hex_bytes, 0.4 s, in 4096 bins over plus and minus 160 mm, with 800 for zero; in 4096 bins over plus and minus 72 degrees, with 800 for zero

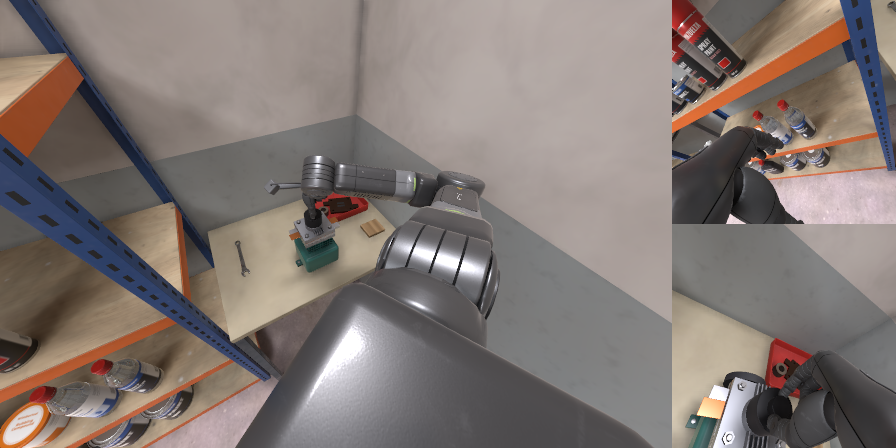R -73 473 491, 0 100 0, -21 0 98, 11, tips 16 29 124, 15 66 126, 7 45 63, -10 43 56, -22 42 51. L -394 575 -69, 0 100 0, 80 0 -60, 96, tips 15 12 123, 21 -106 124, 4 -106 125, -13 -107 122, -28 -104 102. Base. Head -58 47. Camera 717, 0 74 68, 100 0 0

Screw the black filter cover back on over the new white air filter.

8028097FC7FF808813FFF7FE82A7E980D7E67F28008008008008008008008008008027FF800800800800000800800800800800800800800800800800800800800800800800800800800
